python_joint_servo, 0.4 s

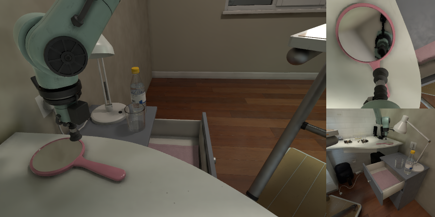R joints 40 74 29 71 -43 43 -118, 873 -414 809, 4 -3 -100, -88 -47 -2, 40. Camera 912 -57 1064, -52 -67 -53, -78 63 -3
arm.servo_j([0.707, 1.286, 0.501, 1.234, -0.743, 0.753, -2.052])
arm.gripper.move(0.040)

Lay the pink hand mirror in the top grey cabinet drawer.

arm.servo_j([0.713, 1.341, 0.549, 1.096, -0.756, 0.831, -2.153])
